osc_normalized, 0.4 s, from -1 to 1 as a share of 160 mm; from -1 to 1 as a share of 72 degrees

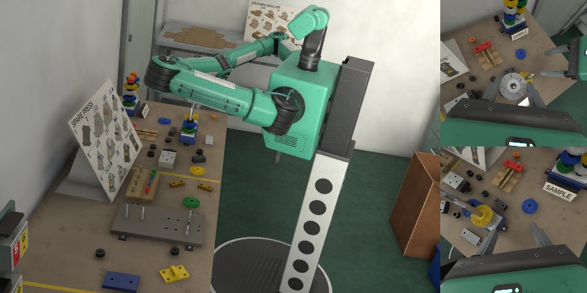R 530 -153 913, 29 50 -82, 86 -51 -1, 73. L 477 -5 999, 53 -23 -82, -40 -92 0, 57. Base. Camera -195 1773 1771, 25 -85 -46, -92 -35 15

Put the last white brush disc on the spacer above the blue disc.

[0.000, 0.002, 0.001, 0.000, 0.000, 0.000, -0.33, -0.002, -0.052, 0.007, 0.002, 0.002, 0.004, 0.14, 0.000, 0.000, 0.000]
